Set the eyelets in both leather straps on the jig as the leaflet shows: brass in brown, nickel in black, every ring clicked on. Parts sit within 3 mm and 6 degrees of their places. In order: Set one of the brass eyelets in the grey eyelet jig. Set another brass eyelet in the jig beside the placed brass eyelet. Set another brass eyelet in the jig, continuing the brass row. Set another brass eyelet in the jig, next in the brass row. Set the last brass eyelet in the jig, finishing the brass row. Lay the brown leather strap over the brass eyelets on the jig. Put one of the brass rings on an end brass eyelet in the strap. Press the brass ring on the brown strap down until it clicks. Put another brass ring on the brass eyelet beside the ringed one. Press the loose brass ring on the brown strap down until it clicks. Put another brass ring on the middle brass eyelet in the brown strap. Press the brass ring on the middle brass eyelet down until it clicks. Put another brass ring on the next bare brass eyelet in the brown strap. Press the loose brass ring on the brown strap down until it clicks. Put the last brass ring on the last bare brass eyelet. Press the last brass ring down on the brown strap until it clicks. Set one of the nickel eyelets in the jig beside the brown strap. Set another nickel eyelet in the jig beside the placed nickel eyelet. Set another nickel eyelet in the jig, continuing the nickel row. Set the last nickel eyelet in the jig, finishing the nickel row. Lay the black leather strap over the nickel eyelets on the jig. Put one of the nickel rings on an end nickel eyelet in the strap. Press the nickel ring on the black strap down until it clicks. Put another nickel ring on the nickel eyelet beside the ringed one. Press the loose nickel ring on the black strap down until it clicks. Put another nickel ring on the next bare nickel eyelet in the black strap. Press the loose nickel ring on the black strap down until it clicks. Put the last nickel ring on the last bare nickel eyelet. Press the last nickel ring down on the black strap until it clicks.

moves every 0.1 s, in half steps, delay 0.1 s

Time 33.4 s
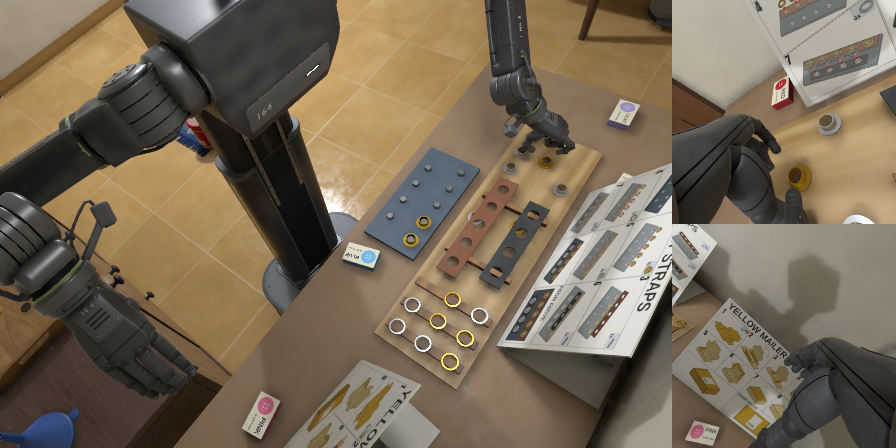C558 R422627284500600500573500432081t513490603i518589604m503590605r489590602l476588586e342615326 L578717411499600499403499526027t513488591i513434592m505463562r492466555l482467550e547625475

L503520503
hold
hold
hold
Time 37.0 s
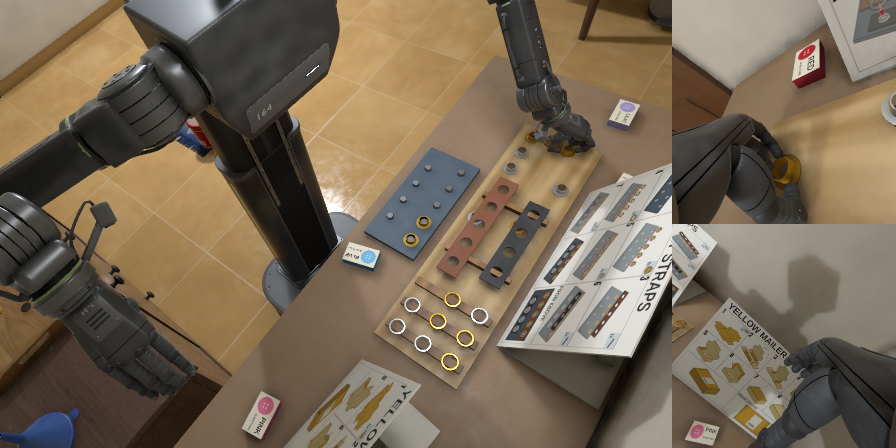C558 R422627284500600500573500432081t513490603i518589604m503590605r489590602l476588586e342615326 L596729419500600500401500514018t514483590i514441591m505463562r492466555l482467550e548631469

L499492503m500500497r500500497
L499484503m500500497l500500498
L498468501t501495499i501506498r500500498e505474509
L496452501500502500500t501494499i501507498m500500497r500500498l500500498e503468518
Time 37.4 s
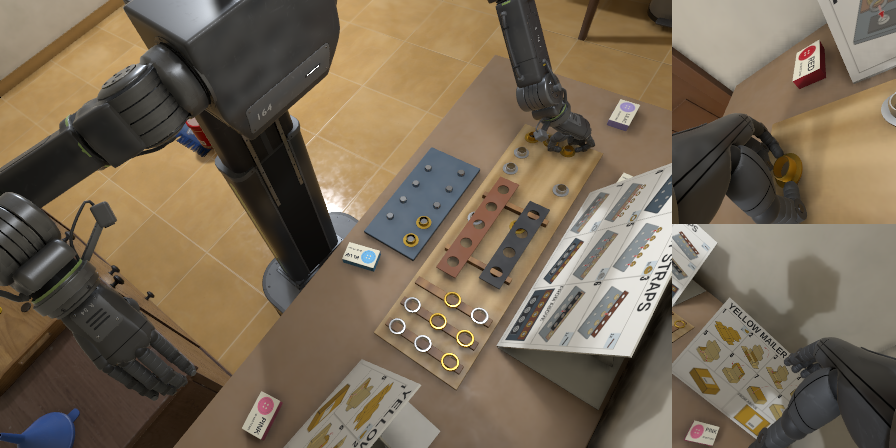C558 R422627284500600500573500432081t513490603i518589604m503590605r489590602l476588586e342615326 L595728419500600500401500514017t513482591i514441592m505463558r492466552l482466548e548630469

L488434496500512500500
L473422491500526500500t501492498i501508497m500500498r500500498l501499498
L440426478500540500500
L406440465500550500500t501492497m500500498r500499498l501499498
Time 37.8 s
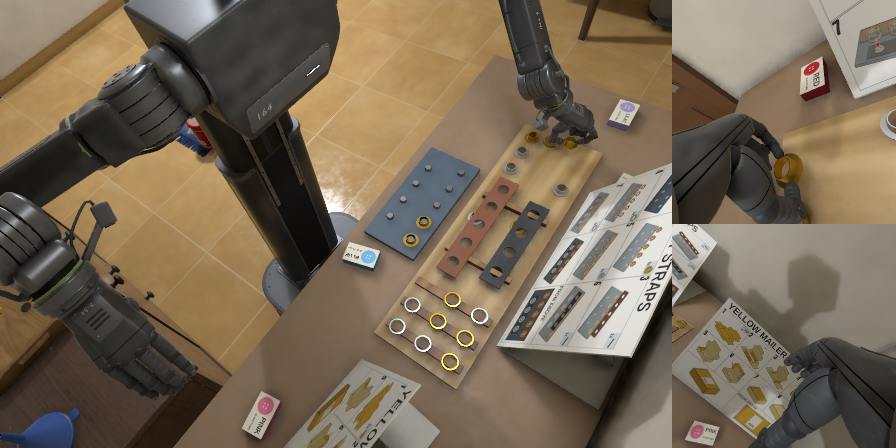C558 R422627284500600500573500432081t513490603i518589604m503590605r489590602l476588586e342615326 L595721419500600500402500517017t514482591i514442592m505463556r492466551l482466546e547624474

L378460454500558500500
L364478447499560503500
L357492445499560503500m500499499r500499499l499499499
L355500446499560503500
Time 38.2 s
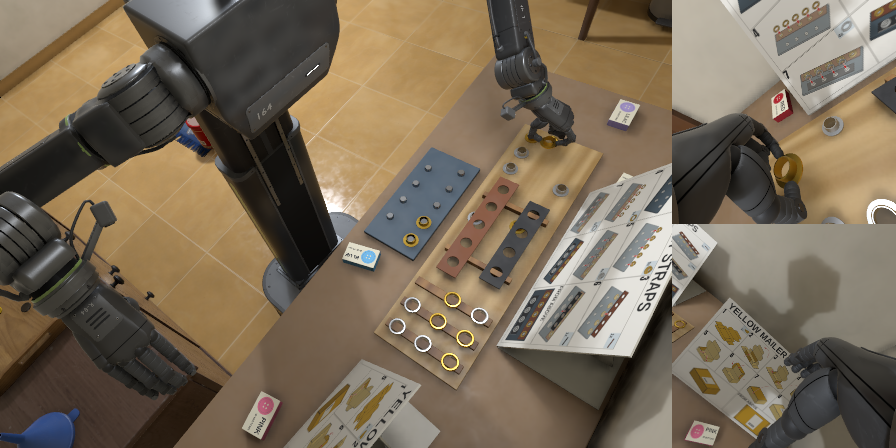C558 R422627284500600500573500432081t513490603i518589604m503590605r489590602l476588586e342615326 L577711412501600501412500548017t514482591i514442592m505463554r492465548l482465544e545620481

L355502446498562501500e503512490
L355504446498562501500r499499499e509514479
L355504444499562503500
L355506444501560502500
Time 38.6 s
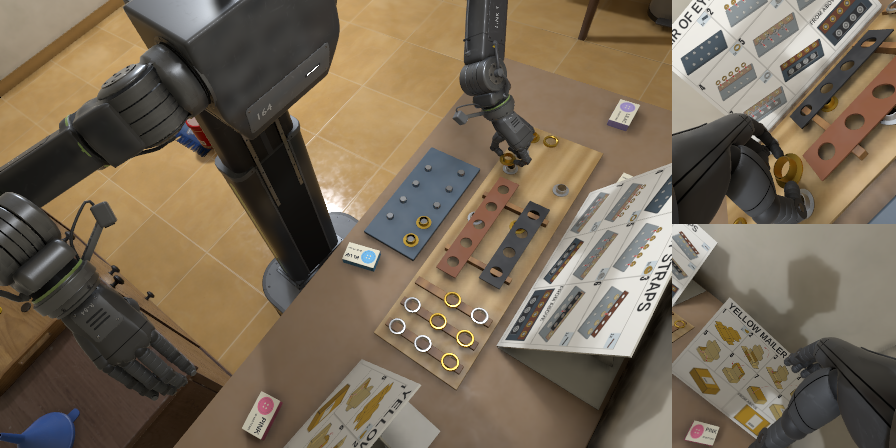C558 R422627284500600500573500432081t513490603i518589604m503590605r489590602l476588586e342615326 L554711403501600500433500575017t514482591i514442592m505462553r492464548l481464543e545621480

L355510446501560502500
L363514449501558502500
L379524456499552503500
L398532464498546501500
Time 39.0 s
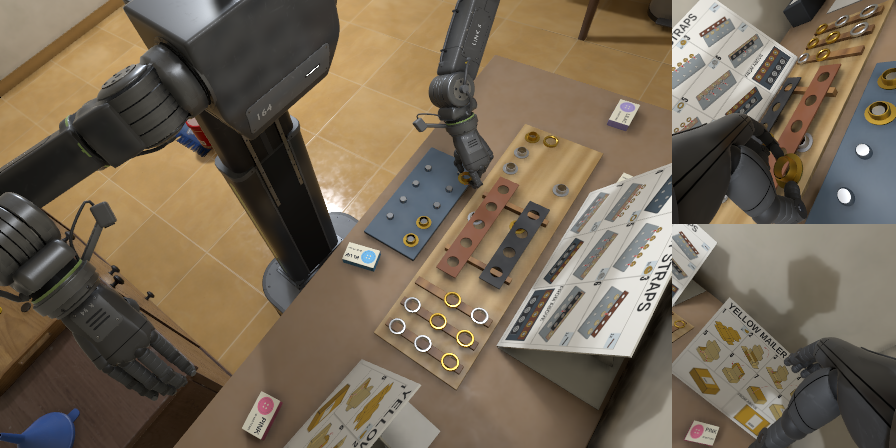C558 R422627284500600500573500432081t513490603i518589604m503590605r489590602l476588586e342615326 L530713394501600501462500593017t514482591i514442592m505462553r491464547l481464543e547627473

L431540475498536501500e507536450
L459542488500528500500t500493497i501507497
L483530496i501508497
L494518500t500495498i501506498
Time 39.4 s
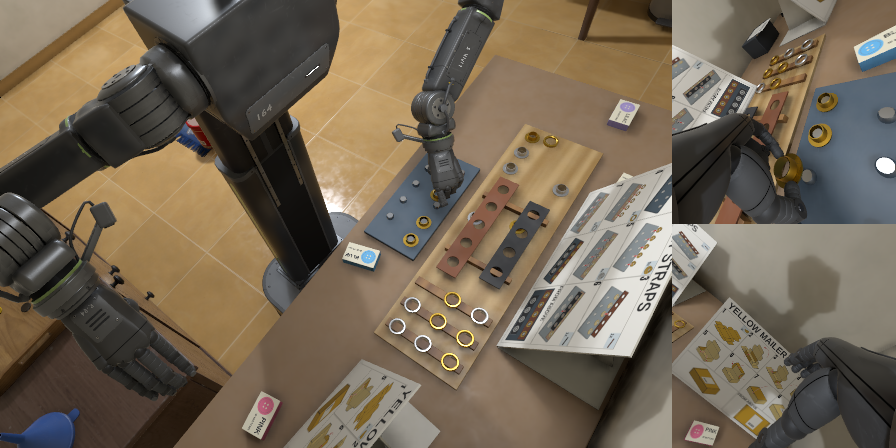C558 R422627284500600500573500432081t513490603i518589604m503590605r489590602l476588586e342615326 L517719389500600500484500599017t514482591i514442592m505462553r491464547l481464543e548633465

Lt501497498i501504498m500500501r500500501l501501501
Lt501497499m500501502
Lr500501502l501501502
Lt500497499m500501502
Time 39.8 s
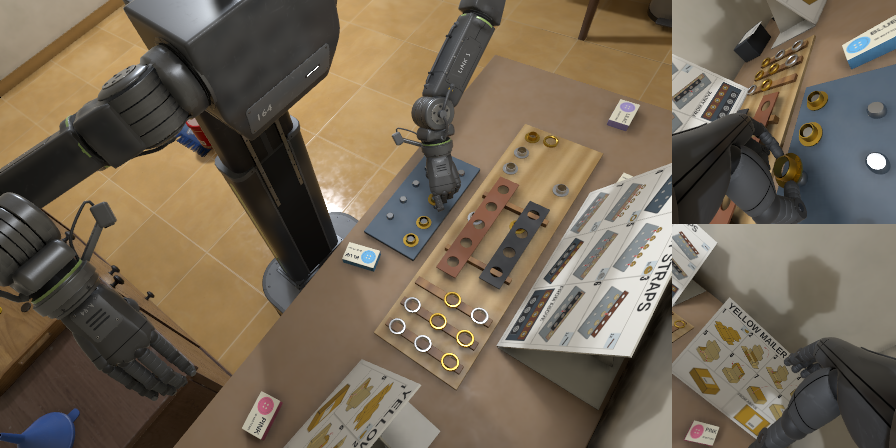C558 R422627284500600500573500432081t513490603i518589604m503590605r489590602l476588586e342615326 L516721389500600501487500599017t514482591i514441592m505462553r491464548l481465543e548634464

hold
hold
L501498502
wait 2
L503508503
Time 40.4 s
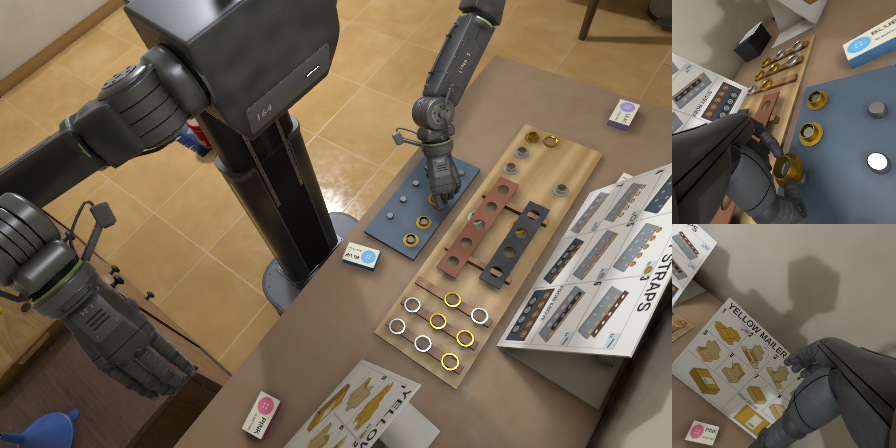C558 R422627284500600500573500432081t513490603i518589604m503590605r489590602l476588586e342615326 L516721389500600501487500599016t514482591i514441592m505463556r491465549l482466545e548634464

L505520502500502500500
L503528503
L501530504
L499524503
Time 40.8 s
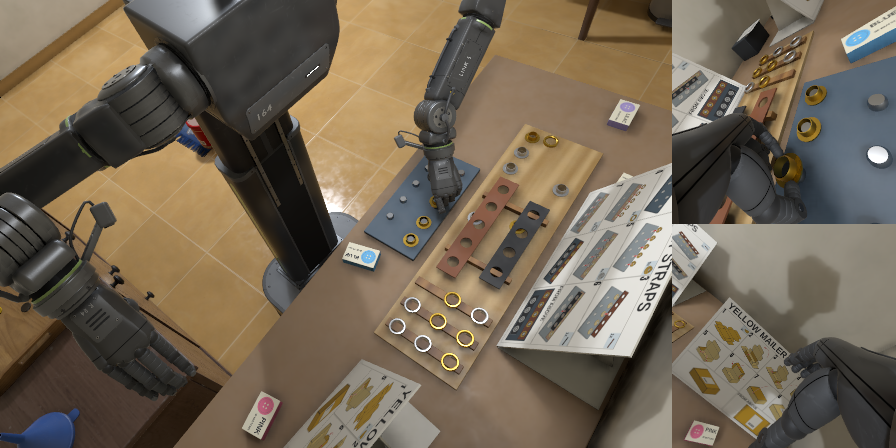C558 R422627284500600500573500432081t513490603i518589604m503590605r489590602l476588586e342615326 L517724389500600501488499599016t514482591i514441592m505463556r491465549l482466545e548635463

L501518502t500498499i500504499
L499512503t500499500i500501500
Lt500501500i500499500
Lt500502500i500498500
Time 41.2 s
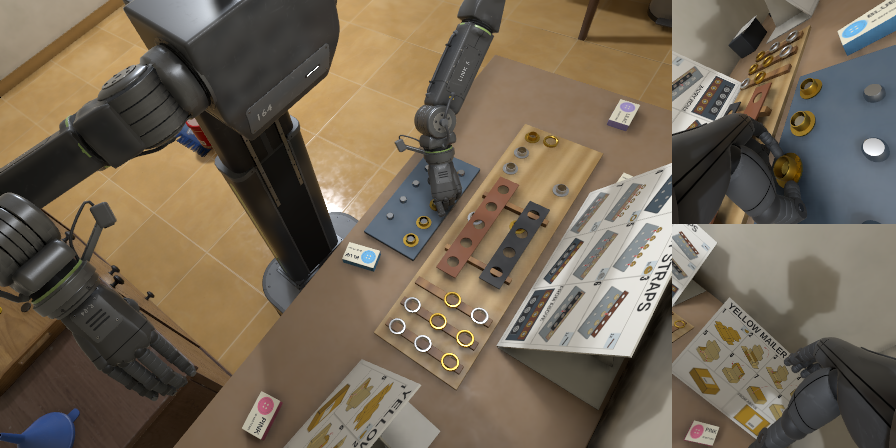C558 R422627284500600500573500432081t513490603i518589604m503590605r489590602l476588586e342615326 L517727389500600501488499599016t514482591i514441592m505463556r491465549l482466545e547638462

Lt500503500i500497500
Lt499506500i499493500m500500503r500500502l500501502
Lm500500505
Lm500500505l500501503
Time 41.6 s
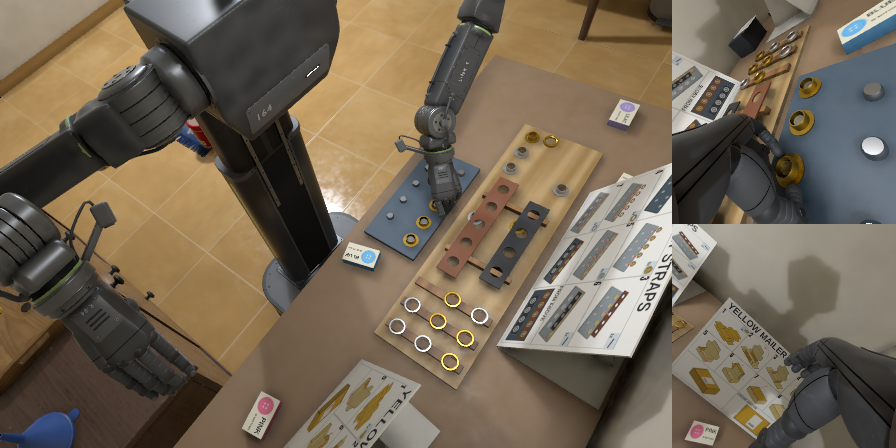C558 R422627284500600500573500432081t513490603i518589604m503590605r489590602l476588586e342615326 L517727389500600501488499599023t513486591i514436592m505464557r491465550l482466546e547638462

Lm500500504r500500502l501501502
Ll501501502
Lr500500502l501500502
Lr500500502
hold
Ll500500501
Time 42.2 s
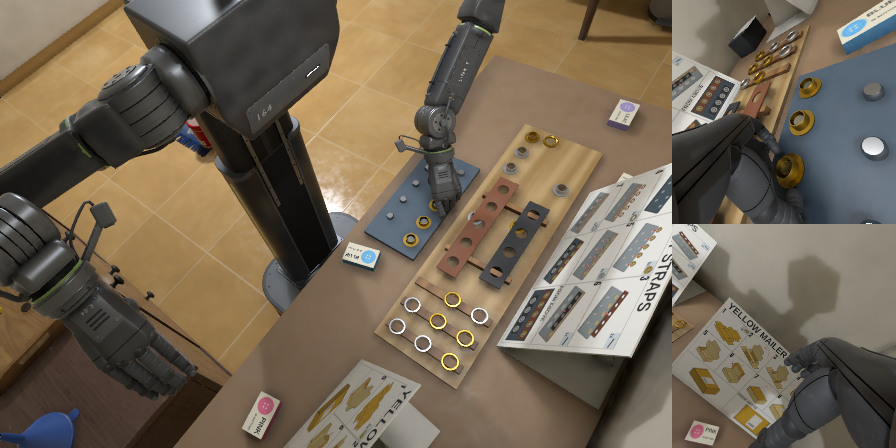C558 R422627284500600500573500432081t513490603i518589604m503590605r489590602l476588586e342615326 L517727389500600501488499599027t513488591i513434592m505464562r491465554l482467550e547638462

Lr500501501
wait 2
L498484501498498501500
L500466500
L508436503
L522412507e515436528
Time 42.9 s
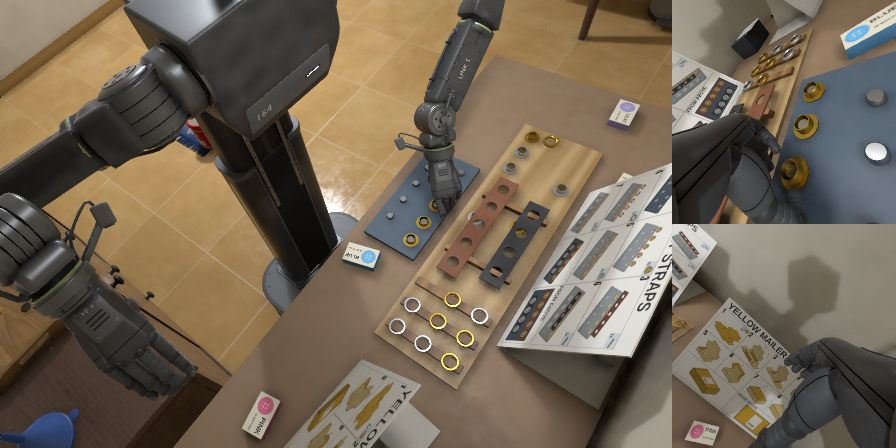C558 R422627284500600500573500432081t513490603i518589604m503590605r489590602l476588586e342615326 L517725389500600500488500599027t513488591i513434592m505464562r491466555l482467550e547637463

L556400517
L591398525
L619408532
L636418536
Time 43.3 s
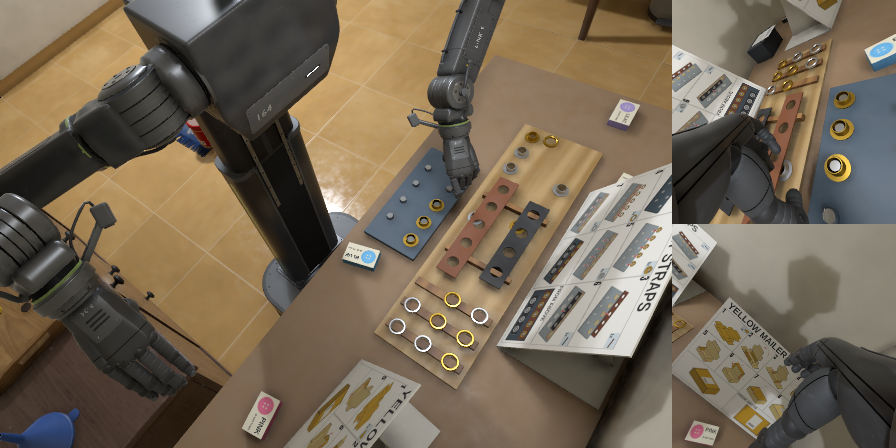C558 R422627284500600500573500432081t513490603i518589604m503590605r489590602l476588586e342615326 L527708392500600500487500599027t513488591i513434592m505464562r491466555l482467550e549624470

L646430541e473440564
L650440546e470458561
L648456562e466478556
L641476577
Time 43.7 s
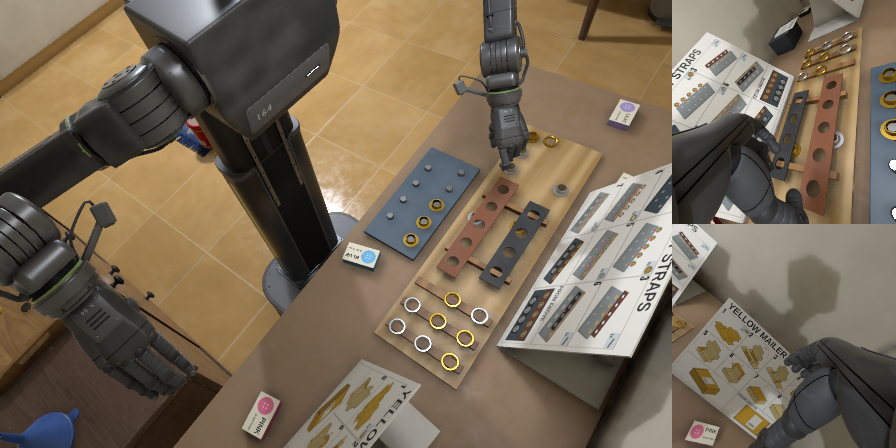C558 R422627284500600500573500432081t513490603i518589604m503590605r489590602l476588586e342615326 L548698397500600501487499599027t513488591i513434592m505464562r491466555l482467550e546612481

L621508598
L599540614
L572570622
L553588623
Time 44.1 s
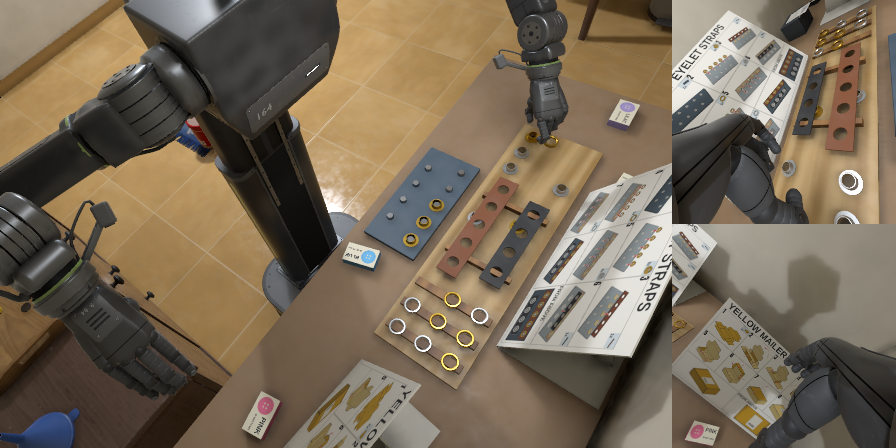C558 R422627284500600500573500432081t513490603i518589604m503590605r489590602l476588586e342615326 L571700414499600500487500599027t513488591i513434592m505464562r491466555l482467550e541611488

L536598606
L526598584
L516588554
L506572528
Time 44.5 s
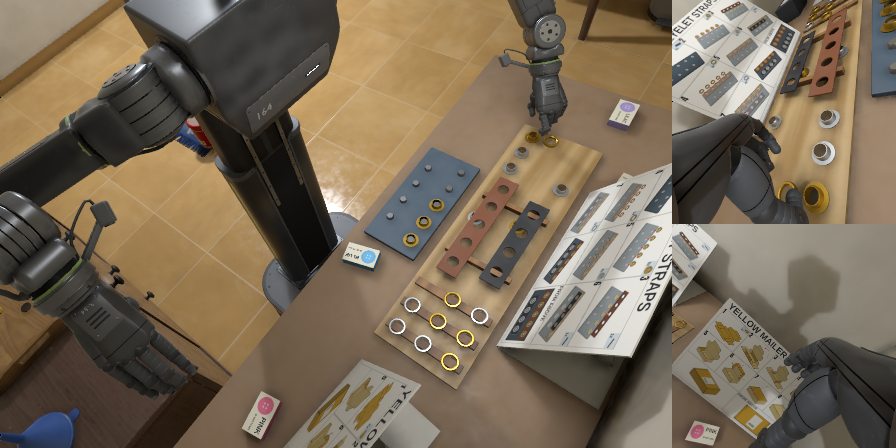C558 R422627284500600500573500432081t513490603i518589604m503590605r489590602l476588586e342615326 L577715430499600500487500599027t513488591i513434592m505464562r491466555l482467550e541615487

L502546510
hold
hold
hold
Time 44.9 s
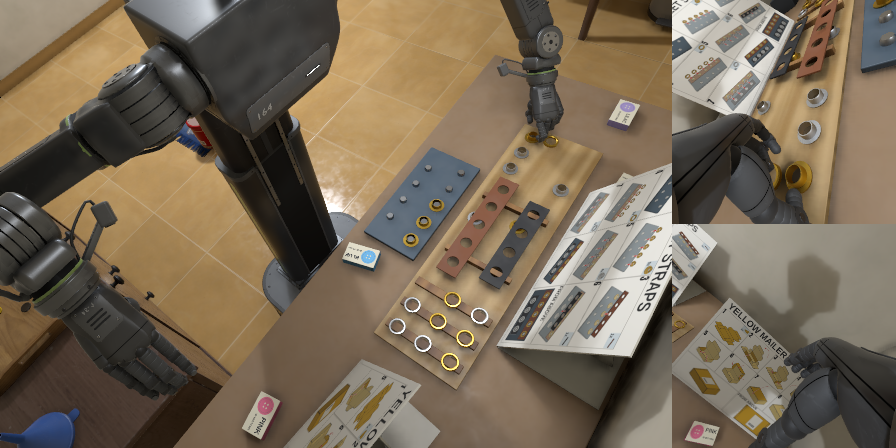C558 R422627284500600500573500432081t513490603i518589604m503590605r489590602l476588586e342615326 L578723433500600500487500599027t513488591i513434592m505464562r491466555l482467550e542621484

hold
L498516501
L498530501t500497500i500503500
L498538501t501494500i501505500
L498534501i501505500
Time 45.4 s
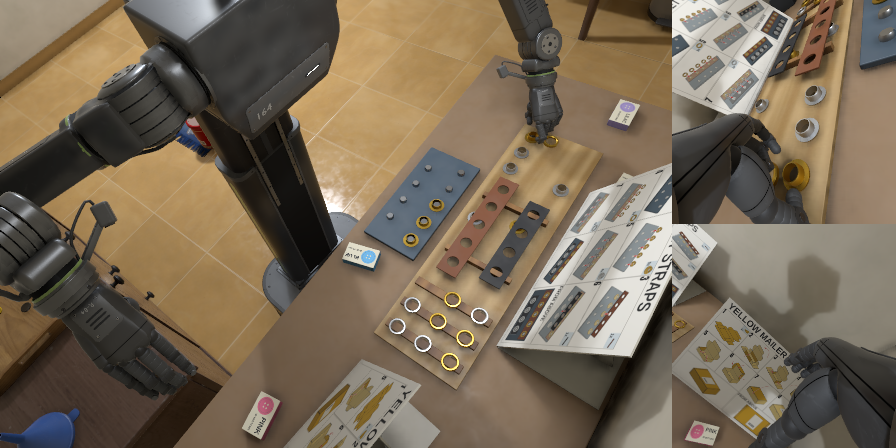C558 R422627284500600500573500432081t513490603i518589604m503590605r489590602l476588586e342615326 L578725433500600500487500599026t513488591i513434592m505464562r491466555l482467550e542623484

L498522501i501505500
Li500505500
Li500505500e495508504
L499502503t499504499
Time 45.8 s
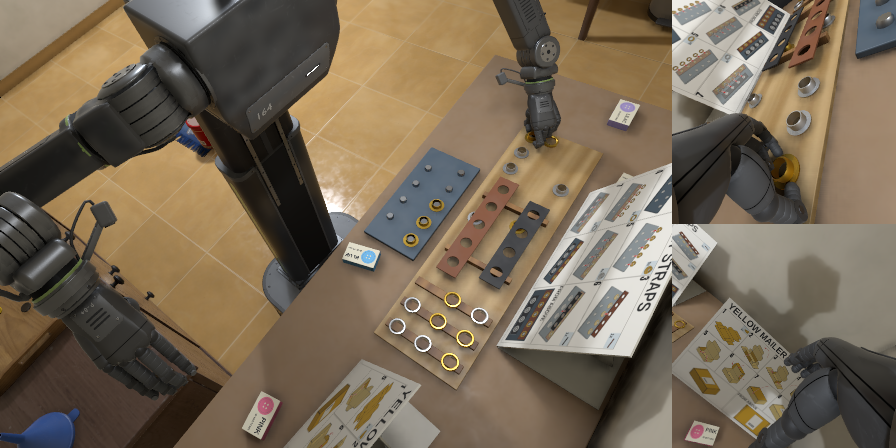C558 R422627284500600500573500432081t513490603i518589604m503590605r489590602l476588586e342615326 L578729432500600500487500599018t514483591i514439592m505464562r491466555l482467550e542627482

Li501505500
L500500504t500498499i500502499
Lt501493499i501504499m500500499r500500499l500500498
L498498505m500500497r500500497e494504507
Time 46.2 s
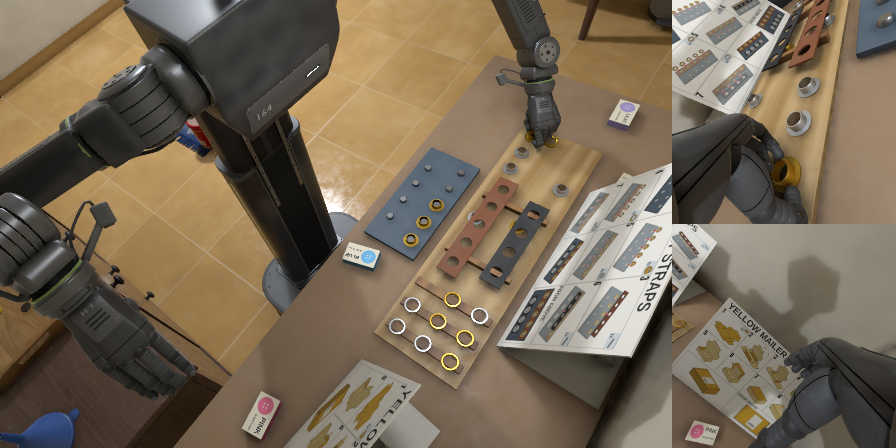C558 R422627284500600500573500432081t513490603i518589604m503590605r489590602l476588586e342615326 L578729432500600500487500599019t513485590i514443591m505464562r491466555l482467550e541628483

L499492503t500496499l501500498
L498482501i500504498m500500497l501500498
L498468501t500496499i501505498m500500497r500500498
L497452499i501506497r500500498l500500498
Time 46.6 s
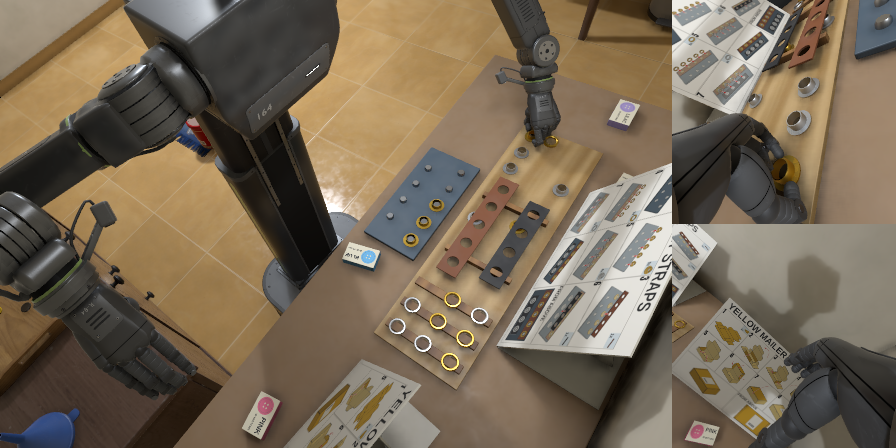C558 R422627284500600500573500432081t513490603i518589604m503590605r489590602l476588586e342615326 L578729433500600500487500599017t514482591i515442592m505464559r491466553l482467548e540628484

L487432494t500494498i501509497m500500497r500500498l500500498e489456532
L473420485500502500500
L440424465t500493498i501509497m500500498r500500498l501499498
L411440446
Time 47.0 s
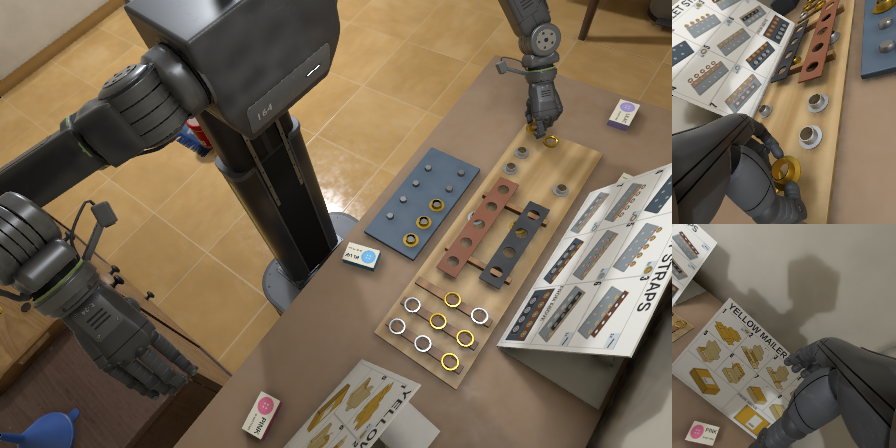C558 R422627284500600500573500432081t513490603i518589604m503590605r489590602l476588586e342615326 L577719432500600500487500599017t514482591i514441592m505463556r492466550l482467546e539621489

L397464438i502508497m500499498r500499498l500499498
L399480438
L404490440
L405496442
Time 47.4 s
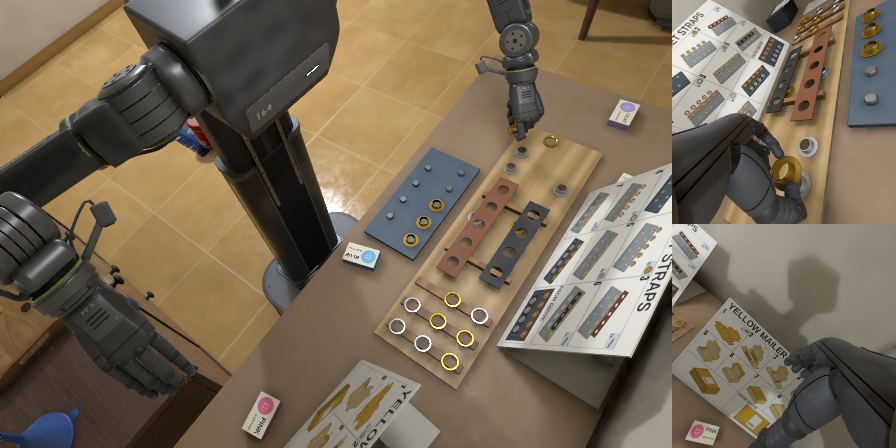C558 R422627284500600500573500432081t513490603i518589604m503590605r489590602l476588586e342615326 L564712424500600501488499599017t514482591i515442592m505463554r492466549l482466544e537615492

L405500442t500493497i501509497r500499499l500499499
L403504441
L393508434
L388514429i500508497m500500499r500499499
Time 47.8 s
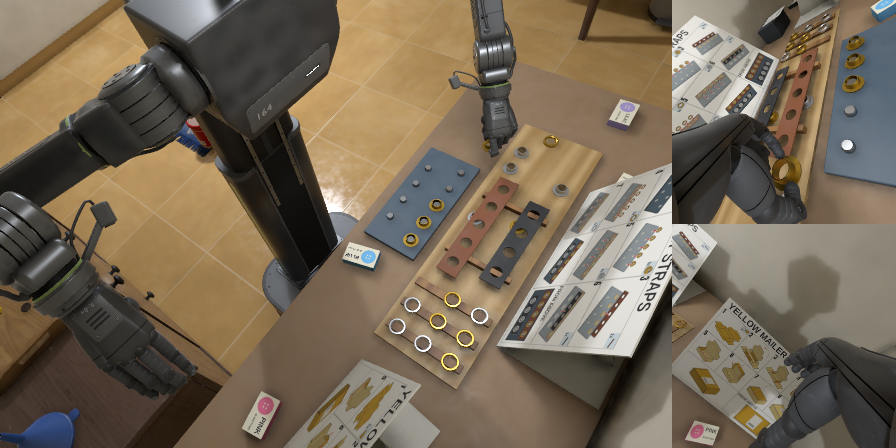C558 R422627284500600500573500432081t513490603i518589604m503590605r489590602l476588586e342615326 L546711414500600501489499599017t514482591i515442592m505462553r492465547l482465543e538618491

L393522432497500499500
L410532442
L438540461
L464542479
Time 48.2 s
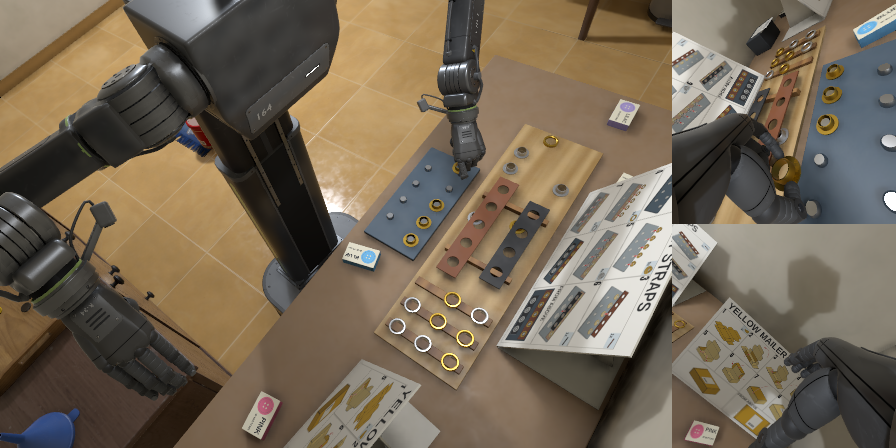C558 R422627284500600500573500432081t513490603i518589604m503590605r489590602l476588586e342615326 L529715403500600500489500599017t514482591i514442592m505462552r492464547l482465543e538629487

L485530493
L493516498
hold
hold
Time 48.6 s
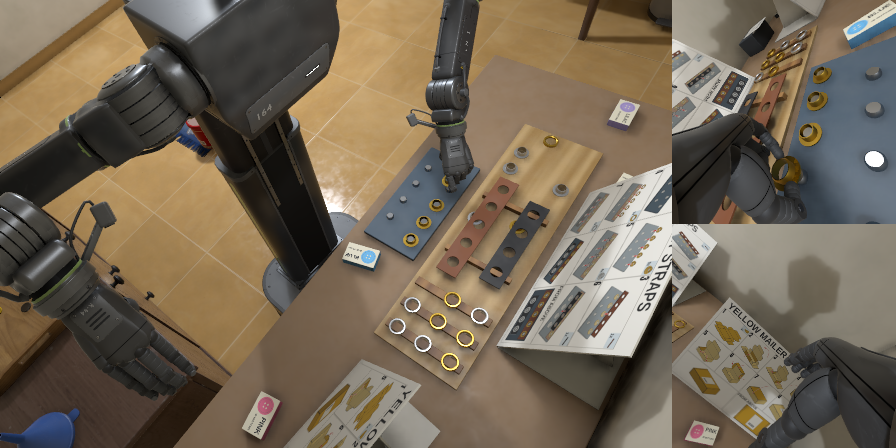C558 R422627284500600500573500432081t513490603i518589604m503590605r489590602l476588586e342615326 L524720400500600500489500599017t514482591i514442592m505463552r492464547l482465543e537636484

hold
L500512500500500506500
L501524497498500511500
L501530497
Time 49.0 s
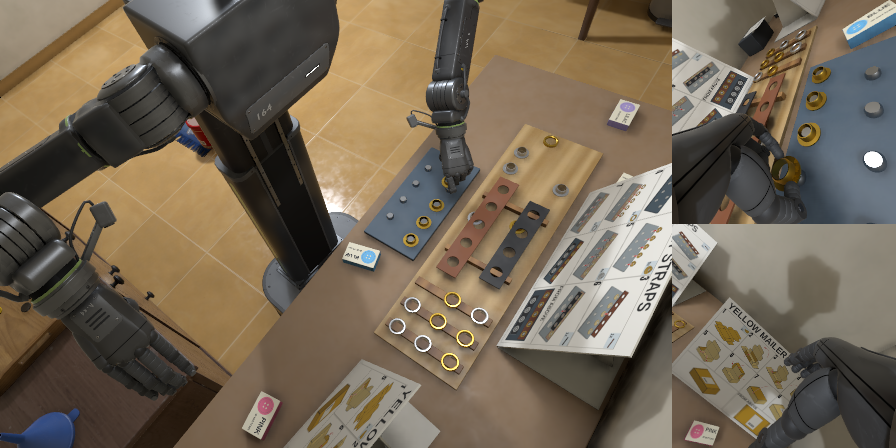C558 R422627284500600500573500432081t513490603i518589604m503590605r489590602l476588586e342615326 L524722400498600500489500599017t514482591i514442592m505463552r492464547l482465543e537636484

L500530500
L498524501
L498518501t499495498i501506497
L500512500t500498499i501502499
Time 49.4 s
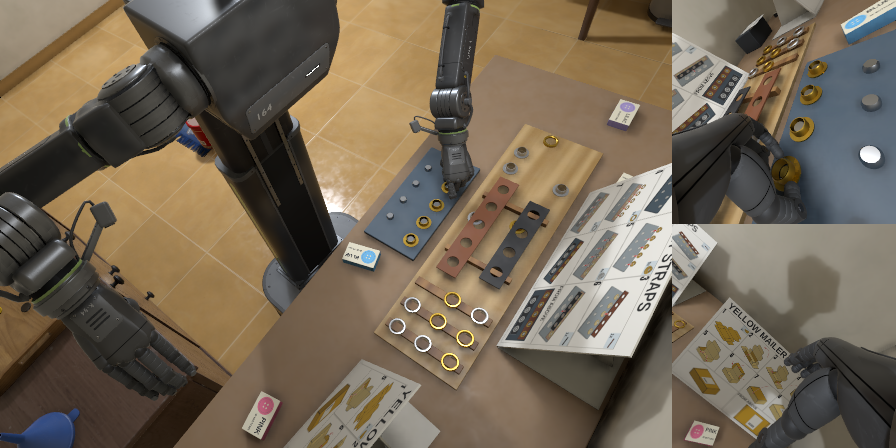C558 R422627284500600500573500432081t513490603i518589604m503590605r489590602l476588586e342615326 L524726399495600499489500599017t514482591i514442592m505463552r492464547l482465543e537639482

Lt500501500i500499500
Lt500502500
Lt500503500i499498500
L499500503t500505500i499494500m500501503r500501502l500501502
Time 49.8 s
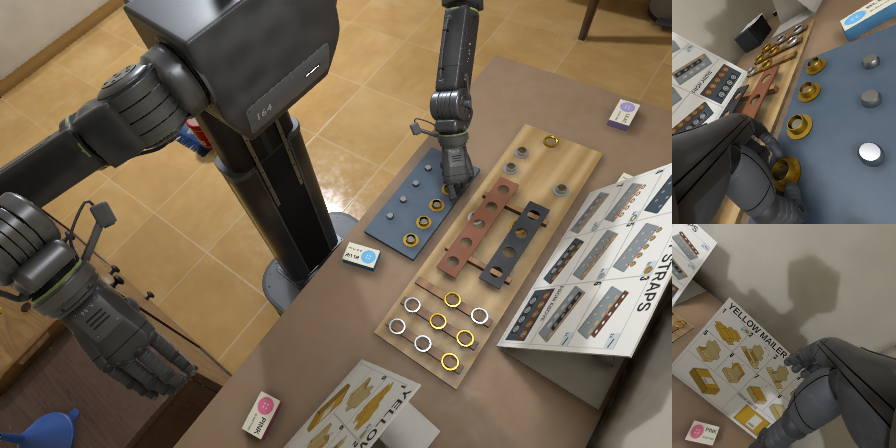C558 R422627284500600500573500432081t513490603i518589604m503590605r489590602l476588586e342615326 L524728399495600499489500599018t513483591i514441592m505463552r492464547l482465543e537640482

Lt500505499i499492499m500500505r500501503
Lm500500505r500503504l501502505
Li500497499m500500505r500501505l500500503
Lm500500505l500500502
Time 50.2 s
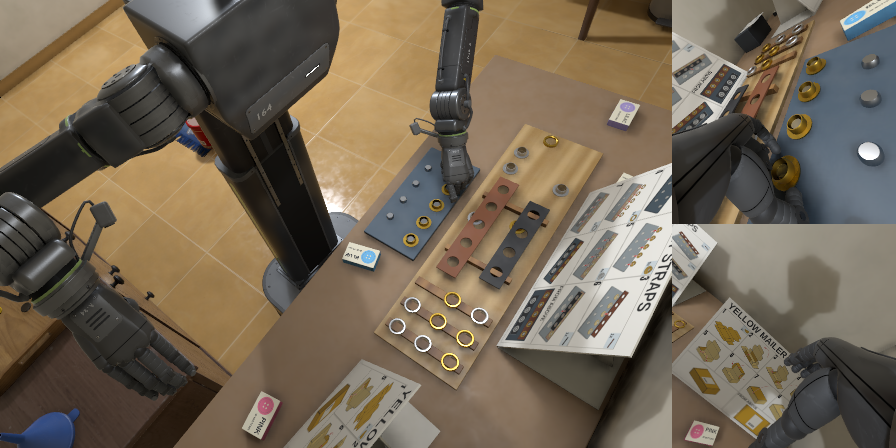C558 R422627284500600500573500432081t513490603i518589604m503590605r489590602l476588586e342615326 L524728399495600499489500599027t513488590i513433591m505463557r492466550l482467546e536640482

Lr500501503l500500501
Lm500500503r500500503l501501503
Lr500500502l500500501
Ll500500501
Ll500500501
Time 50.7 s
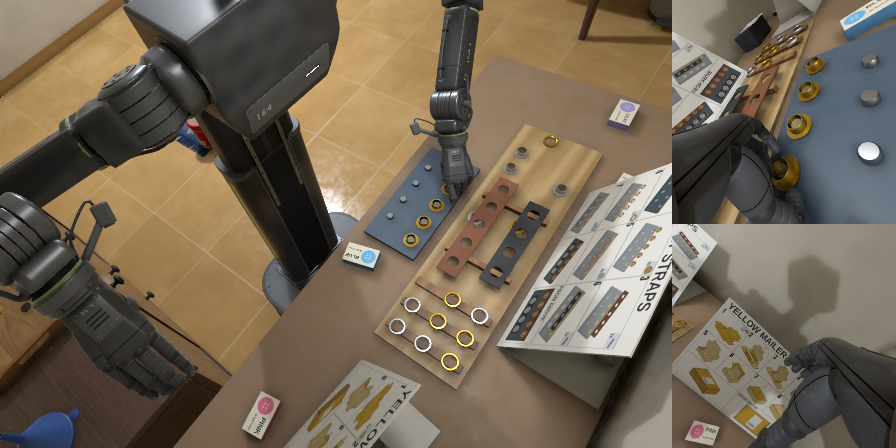C558 R422627284500600500573500432081t513490603i518589604m503590605r489590602l476588586e342615326 L524728399495600499489500599027t513488590i513433591m505463562r492466555l482467549e536640482

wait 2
L500482500
L502462499501498502500t499503501i499497501
L506436493500486500500t501505503i499495503
L516422481502472499500
